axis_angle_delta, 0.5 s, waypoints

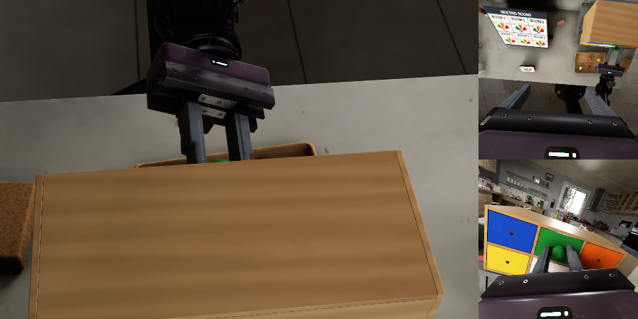R 599 -20 211, 100 0 0, 0 -91 41, 32. L 500 247 483, 0 0 -100, 0 -100 0, 110. Camera 1000 -68 754, -60 10 -79, 11 99 4

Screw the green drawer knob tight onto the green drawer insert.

right position: -0.2 0.0 0.1; rotation: -1.00 0.00 0.00 53.0; gripper: 3.2
left position: 0.0 0.0 0.0; rotation: 0.57 -0.79 0.23 0.1
